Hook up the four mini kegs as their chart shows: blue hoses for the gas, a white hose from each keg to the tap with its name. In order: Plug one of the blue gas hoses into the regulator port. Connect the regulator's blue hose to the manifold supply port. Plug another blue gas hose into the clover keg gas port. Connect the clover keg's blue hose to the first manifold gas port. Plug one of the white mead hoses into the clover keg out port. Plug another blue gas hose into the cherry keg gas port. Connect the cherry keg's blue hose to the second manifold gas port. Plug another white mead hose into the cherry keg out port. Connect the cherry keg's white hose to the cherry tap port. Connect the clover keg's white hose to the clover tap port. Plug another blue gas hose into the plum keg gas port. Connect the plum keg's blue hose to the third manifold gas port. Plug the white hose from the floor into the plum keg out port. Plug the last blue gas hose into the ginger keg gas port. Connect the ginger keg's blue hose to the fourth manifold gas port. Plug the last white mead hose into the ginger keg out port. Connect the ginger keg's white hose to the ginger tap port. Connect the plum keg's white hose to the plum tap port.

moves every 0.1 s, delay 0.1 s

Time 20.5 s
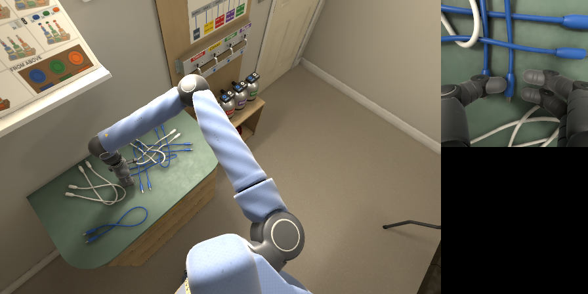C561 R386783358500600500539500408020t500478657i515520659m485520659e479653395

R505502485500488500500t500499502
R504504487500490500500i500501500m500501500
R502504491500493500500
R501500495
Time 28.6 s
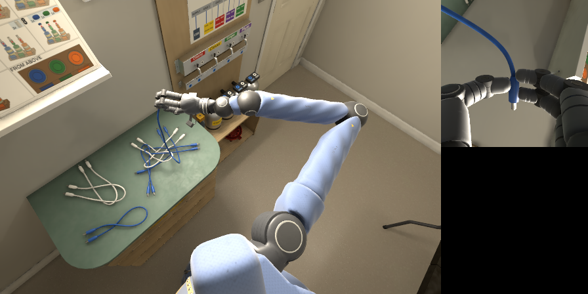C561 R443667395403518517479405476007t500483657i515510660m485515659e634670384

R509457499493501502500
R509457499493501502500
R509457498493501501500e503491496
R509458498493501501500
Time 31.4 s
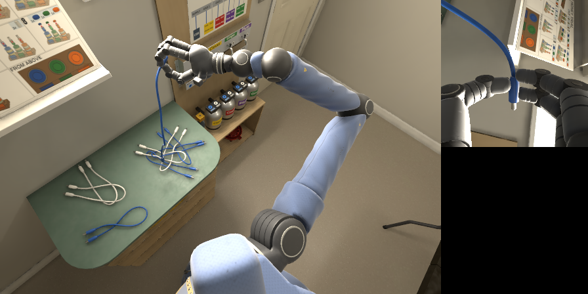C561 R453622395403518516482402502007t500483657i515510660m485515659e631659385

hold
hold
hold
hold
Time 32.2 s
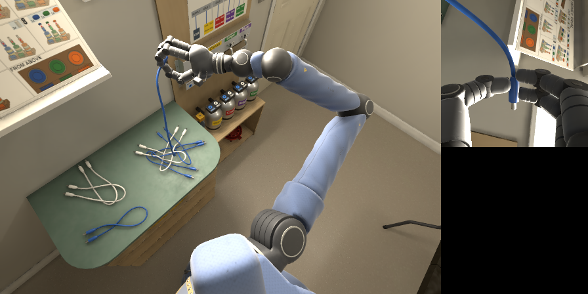C561 R453622395403518516482402502007t500483657i515510660m485515659e631659385

R507499501
R514499503499500501500
R519499505498499502500
R527501508496498506500
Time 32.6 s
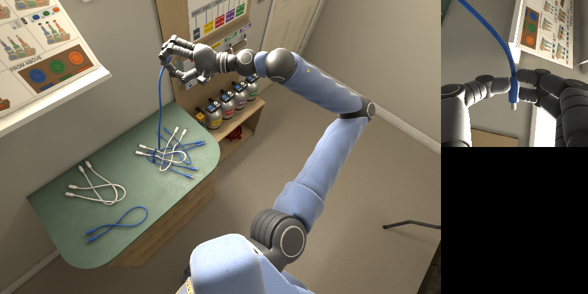C561 R458623397403517516484401504007t500483657i515510660m485515659e636663382

R532502511495497510500
R540505514492497514500
R546506516490495517500e543543453
R552507519489494519500e542545448
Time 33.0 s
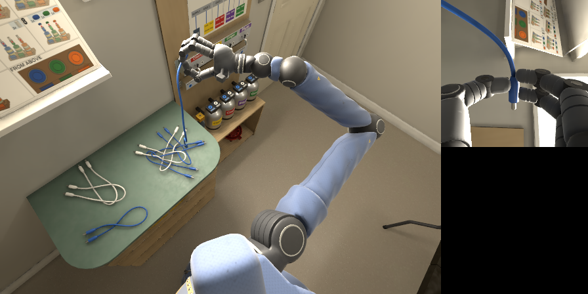C561 R474625404401501511500401515007t500483657i515510660m485515659e651677368

R557507521488494520500e537542448
R561507522488494520500e532537449
R563510523489493520500e525535454
R564507524489492520500e519531461
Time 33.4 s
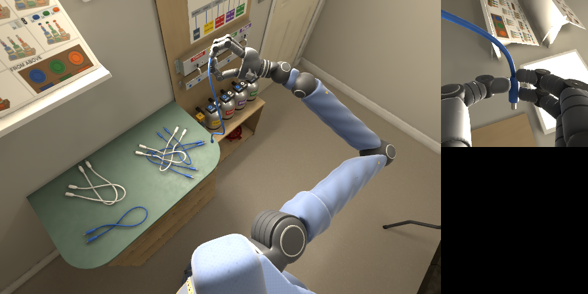C561 R499627414403476504524408532007t500483657i515510660m485515659e665692349

R564507524489492520500e513528468
R563508524490492519500e507531476
R563506524490491520500e501533484
R561507524490490520500e496533492
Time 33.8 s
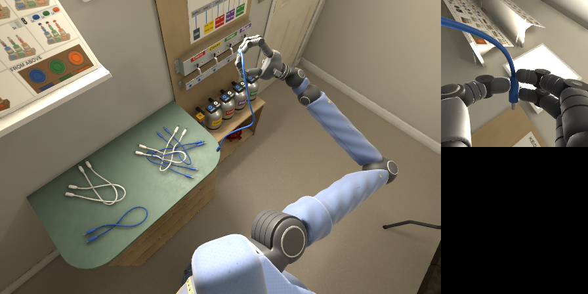C561 R522630424411455500540421547007t500483657i515510660m485516659e669701340

R558507525491490520500e491534500
R552508526492490518500
R547510528492491516500e487522512
R541517529494493508500e491510511
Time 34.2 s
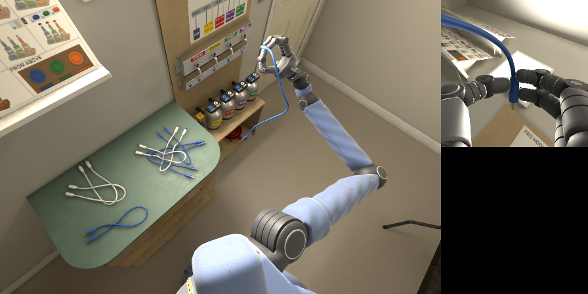C561 R546633435425434497550440563007t500483657i515510660m485516659e666714338

R535524528496494498500
R528528525499496489500
R522530522501499483500
R517530520503500480500
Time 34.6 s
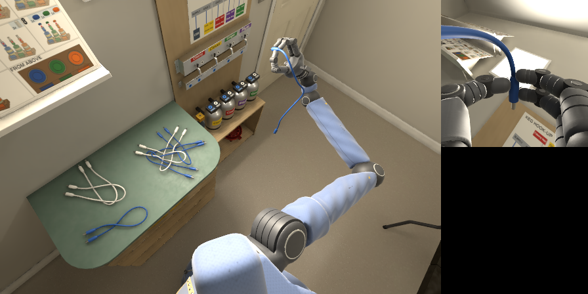C561 R560646449419442494539438568007t500483657i515510660m485516659e666712340

R512524516503500482500
R507519513502500485500
R504516511502500487500
R504515511502500488500
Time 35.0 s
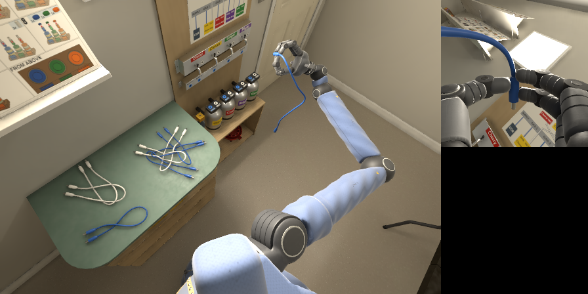C561 R563657456408462492524428565007t500483657i515510660m485516659e668700342

R504516511502500487500
R504515510502500488500
R503512508501499490500
R502509506501499491500
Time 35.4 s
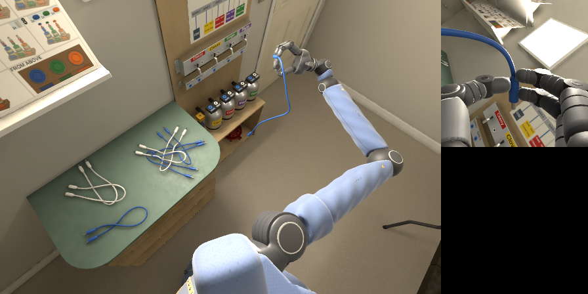C561 R565664461403476490512423563007t500483657i515510660m485516659e668689344

R501509506501500492500
R501508505501500492500
R502508505501500493500
R501508505501500493500
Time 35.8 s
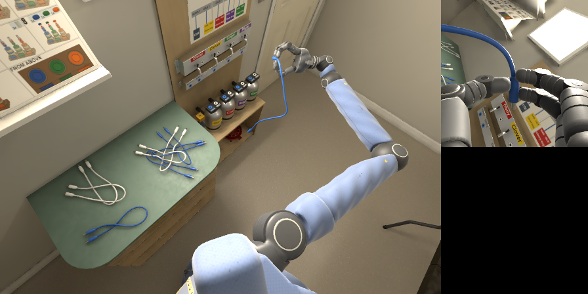C561 R565668464402486490505422562007t500483657i515511660m485516659e668683346

R501508506502500492500
R501508506502499492500
R501508506501499492500
R501508505501500493500
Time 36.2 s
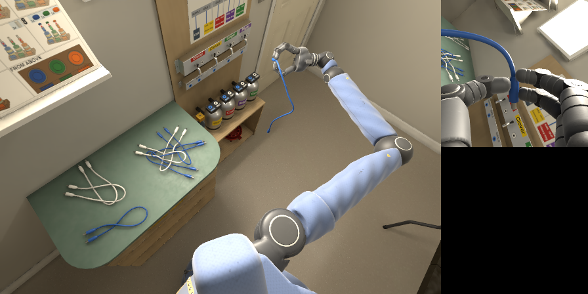C561 R566674467401498488495420560007t500483657i515511660m485516659e666673349

R501507505501500493500
R500506504501500493500
R500506504501499494500
R500506503501499494500
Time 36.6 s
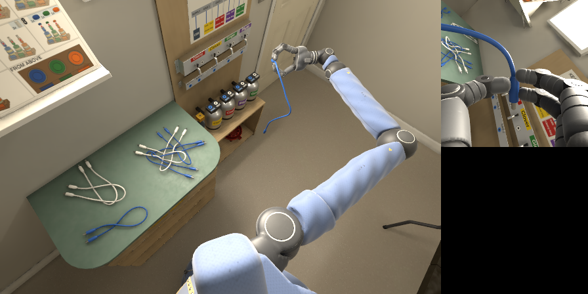C561 R566678470401507487487420558007t500483657i515511660m485516659e664665351

R500507504501499494500
R500507504501500493500
R500507504501500493500
R500506503501500494500
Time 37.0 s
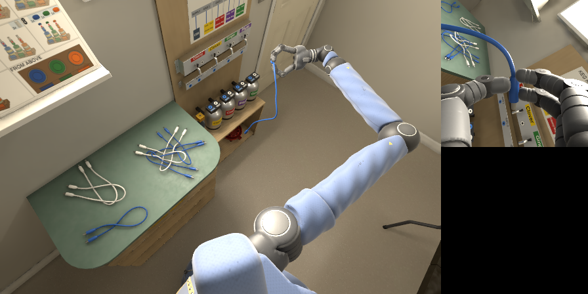C561 R566681472402514487481420557007t500483657i515510660m485516659e662660353

R499506504501499494500
R500507504501499494500
R500507504501499493500
R500507503501500493500
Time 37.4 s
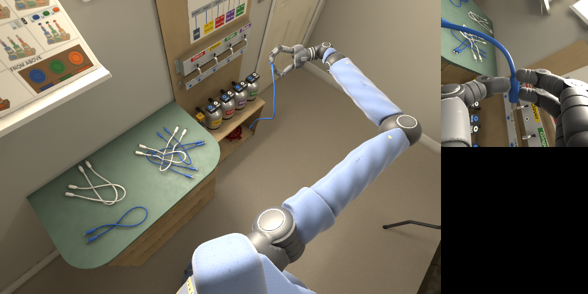C561 R566685474404522486473421556007t500483657i515510660m485516659e659653356

R499507503501500493500
R498508503501499494500
R498509503501499493500
R498510503501499493500
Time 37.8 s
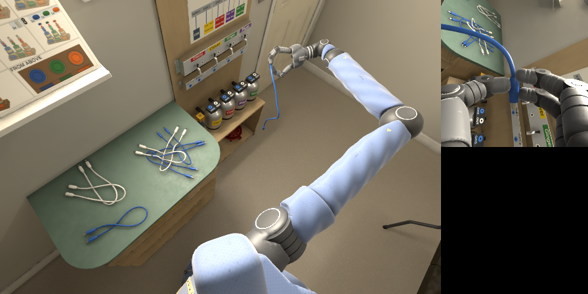C561 R565690477407533485465424554007t500483657i515510660m485516659e653644360

R498508503501499493500
R498508503501499493500
R498508503501500493500
R497509502501500493500
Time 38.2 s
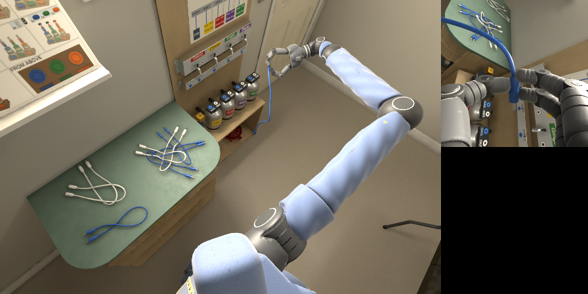C561 R565695479410542484457427552007t500483657i515510660m485516659e648636363

R497510503502499493500
R493522505502500492500
R488537507501502491500
R483549506500505496500e494519515
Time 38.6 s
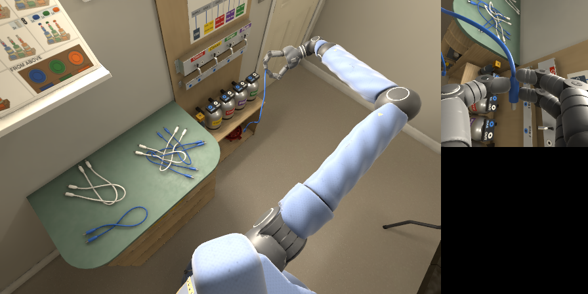C561 R562706481415551485449431551007t500483657i515510660m485516659e641630368

R480554503500508504500e510543508
R477557497500511511500e517553504
R471556492499512514500e512550505
R465555487498511516500e509555505
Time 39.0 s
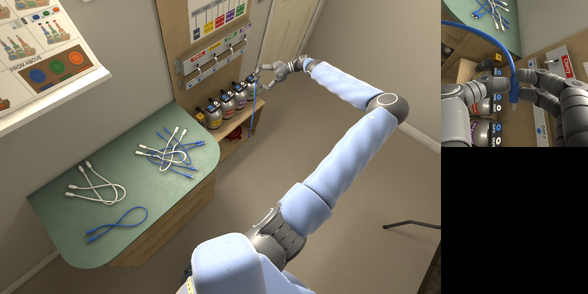C561 R554726482410544494461427557007t500483657i515510660m485516659e645642369

R462556485498511517500e505559507
R460556485498510518500
R460556486498509518500
R458553488497508517500
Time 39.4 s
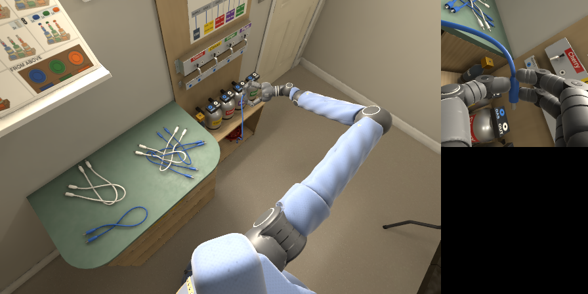C561 R536752476402519507490424564007t500483657i515510660m485516659e646669373

R457548490496506515500
R455538492495503512500
R455527494494501509500
R455517497494498505500
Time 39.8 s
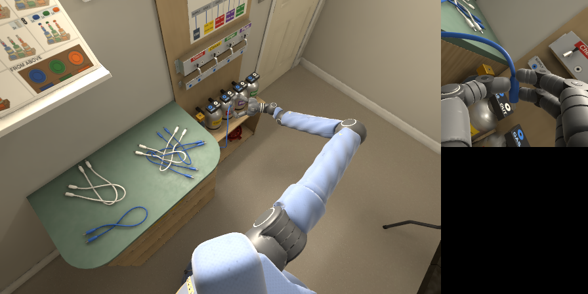C561 R518768473401503511506429570007t500483657i515510660m485516659e641694377

R455511498494496502500
R455507500493495501500
R456507501492495501500
R459506501490495502500
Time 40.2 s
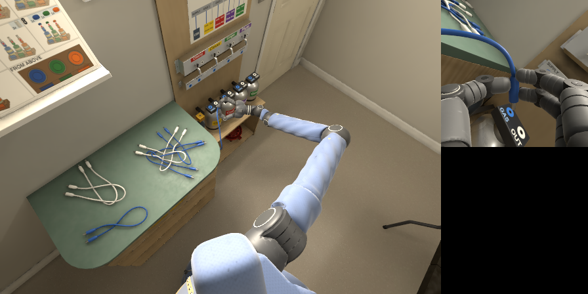C561 R499773473400500504503436577007t500483657i515510660m485516659e633708380

R462506501486496502500
R465505500481497502500
R468504501476498503500
R473503500472499503500
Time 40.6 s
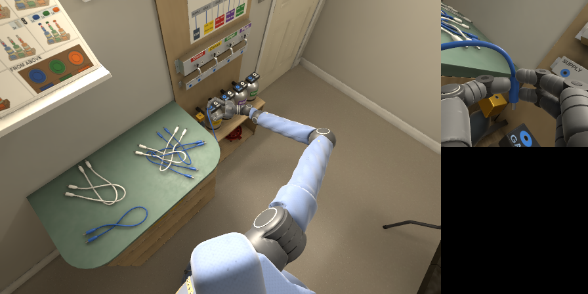C561 R486776473400498500501454589007t500483657i515510660m485516659e626717383

R477503499471500503500
R483502499473500503500e487520500
R486502498478499503500e488520499
R490500499485500502500e490518499
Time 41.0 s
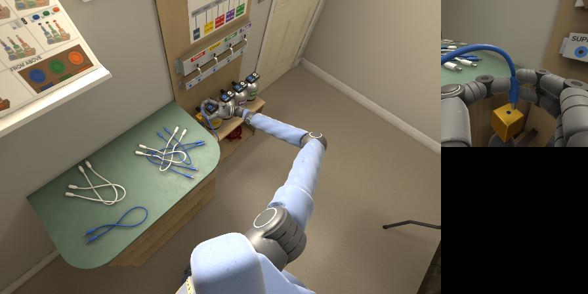C561 R476778473400493499500495600007t500483657i515510660m485516659e619727383

R491500498492500501500e492516498
R494498499497500500500e494512498
R495498499e495510498
hold
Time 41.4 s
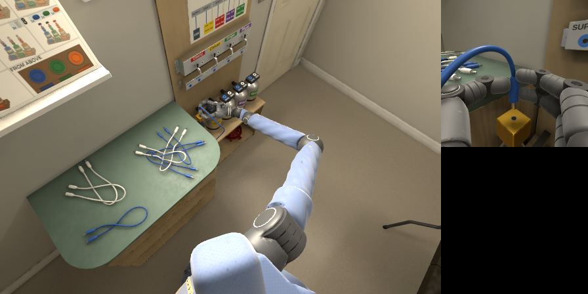C561 R473778473400493500499503600007t500484657i515511660m485516660e618731382

hold
hold
hold
hold
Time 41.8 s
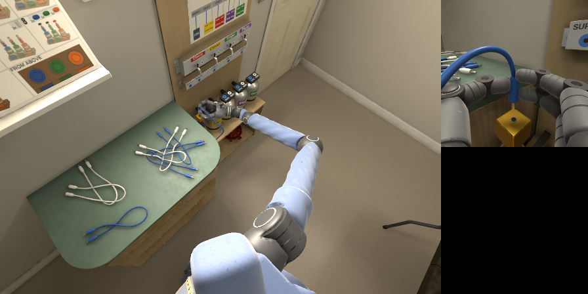C561 R473778473400493500500503600007t500484657i515511660m485516660e618732382

hold
hold
R501497498
hold
hold
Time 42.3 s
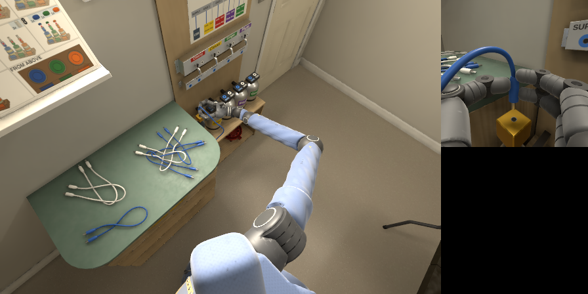C561 R473778473400493500500503600007t500484657i515511660m485516660e618732382

hold
hold
R500500499
R500502499499500501500e494513497
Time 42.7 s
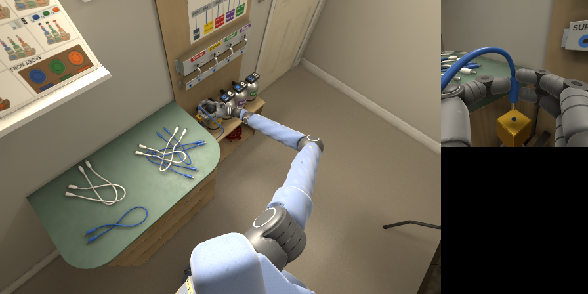C561 R473778473400493500500503600007t500484657i515511660m485516660e618732382

R500503499499500502500e493517495
R500504499e493516496
R501504500500500501500
R501503499500500501500
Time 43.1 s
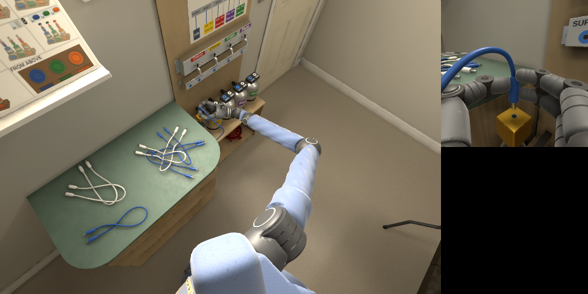C561 R474780473400491500499504600007t500484657i515511660m485516660e616737380

R500502499500500501500
R500502499500500501500
R500502499500500501500
R500503499
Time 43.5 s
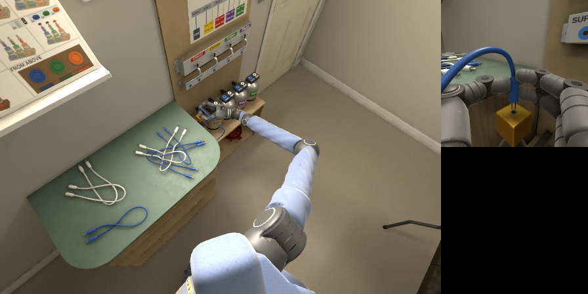C561 R474782474401489500499504600007t500484657i515511660m485516660e616738380

R500503499
R500503499
R500502499
R500502498
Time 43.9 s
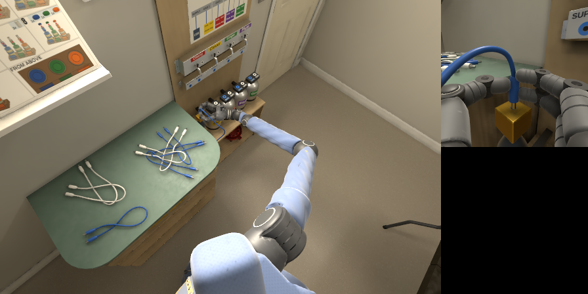C561 R474784474401489500499504600007t500484657i515511660m485516659e615740379

R499503498
R499504499
hold
R501497499
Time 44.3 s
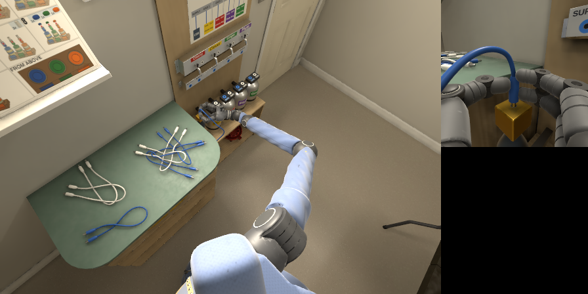C561 R474785474401489500499504600007t500484657i515511660m485515659e614741379

hold
hold
hold
hold
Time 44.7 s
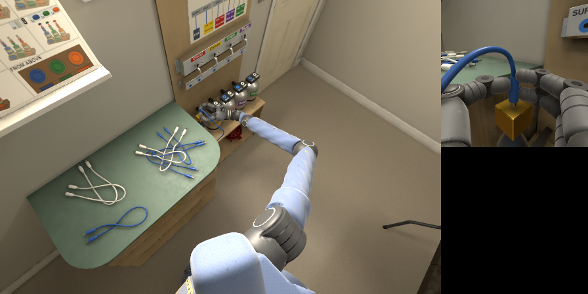C561 R474785474401489500499504600007t500484657i515511660m485515660e615740379

hold
hold
hold
R500498498500500499500
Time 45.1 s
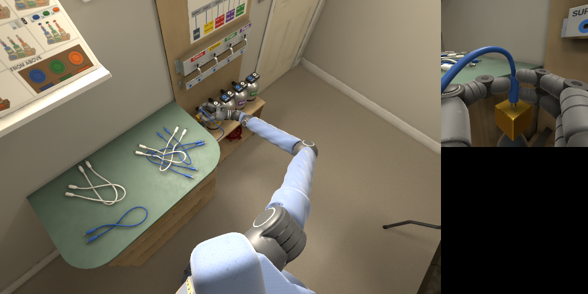C561 R474785474401489500499504600007t500484657i515511660m485515660e614740379

R500499498
R500501499
R500503499
R501504498
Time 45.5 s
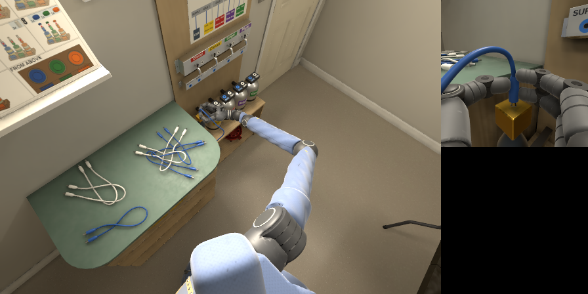C561 R474785474401490500499504600007t500484657i515511660m485515660e615740379

R501505498
R501506499
R501508499
R501509499
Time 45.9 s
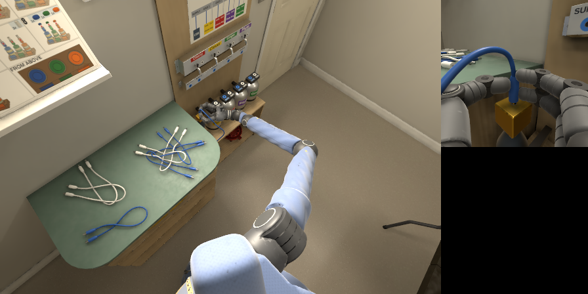C561 R474786474400491500499502600007t500483657i515511660m485515660e614740380

R502510498
R502512499
hold
hold
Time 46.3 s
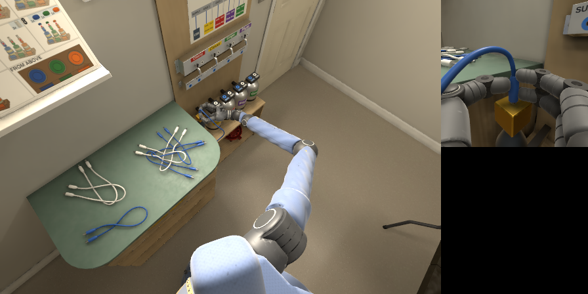C561 R474786474400492500500502600007t500483657i515511660m485515660e614739380

hold
R502511498498500503500
R502510498
R502507498
R501503498t500517491i500486492m500486493
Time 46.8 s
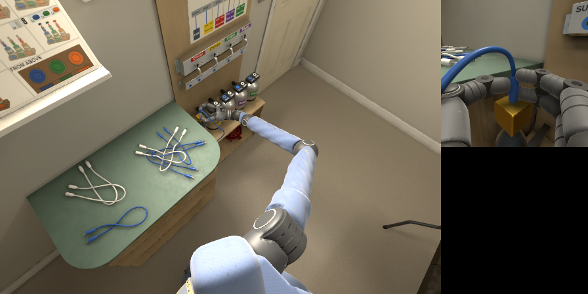C561 R474786474400493500500502600007t500483657i515511660m485515660e614739380

R501502498t500513493i500490493m500489494
Rt500504498i500500498m500497498
Rt500497501i500508500m500503500
Rt500495501i500508500m500504500
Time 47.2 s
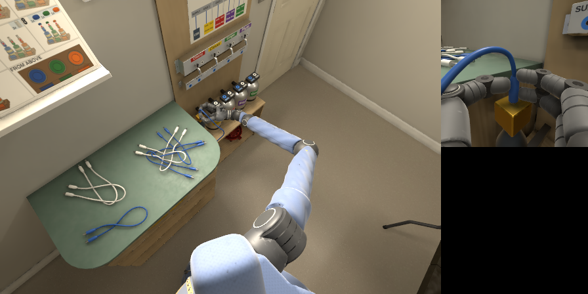C561 R474786474400492500500502600010t500483657i515513660m485517660e615739380

Ri500508500m500504500
Rt500496501i500504500
Rt500498501i500501500m500503500
Rt500500501
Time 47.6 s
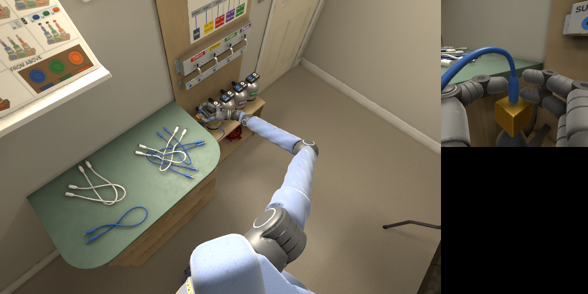C561 R474786474400492500500502600020t500478659i515520660m485520660e615739380

Rt500501500
Rm500501500
hold
hold
R501501498499500498500m500499500
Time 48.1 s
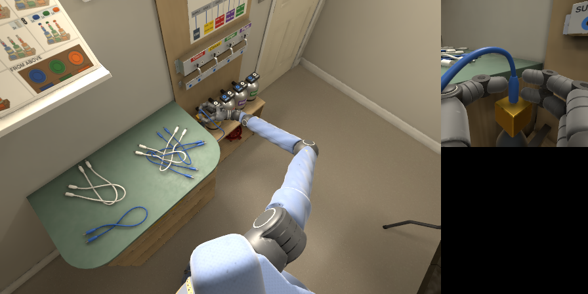C561 R474786474400492500500502600020t500478659i515520660m485521660e615739380

R500500498500500495500t500504500i500496500m500496500
R501499498501500496500t500505500i500495500m500495500
Ri500495500m500495500
R500497498t500498500i500495500m500499500
